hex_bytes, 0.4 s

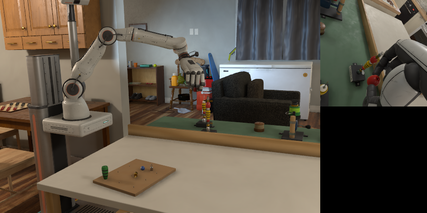R 189 306 1805, -1 100 -1, 48 0 -88, 10, tips 25 43 154, 25 86 157, 9 62 94, -14 59 84, -31 57 76. Base. Camera 535, -1 21 98, 100 3 0

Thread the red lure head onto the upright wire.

B1162B8527EA80A893FFF800800800800800800800800800800800800800800800800800800
